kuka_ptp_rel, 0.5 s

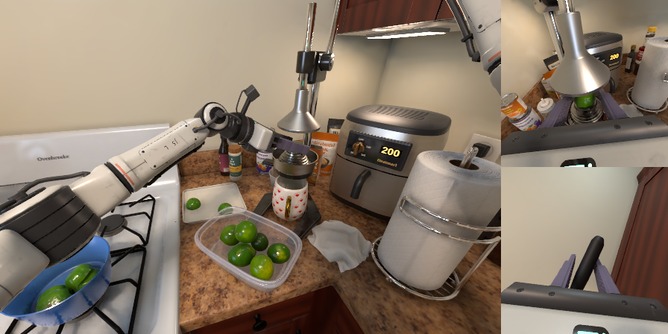R joints 109 14 -37 38 -127 30 -14, 778 -197 1609, 91 27 31, 22 -96 18, 44. L joints 85 6 -65 51 -79 44 -32, 699 -131 1157, 41 -82 -39, -89 -45 0, 64. Torso joints 383. Base. Head 0 29. Camera 161 -1 1379, 88 0 -48, 0 -100 0

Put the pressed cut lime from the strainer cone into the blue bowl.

R: PTP_REL {A1 0.01, A2 -0.03, A3 0.01, A4 -0.07, A5 0.03, A6 -0.02, A7 -0.06}
L: PTP_REL {A1 0.04, A2 -0.14, A3 0.08, A4 -0.30, A5 0.13, A6 0.16, A7 -0.22}
L: GRIP(62.6)
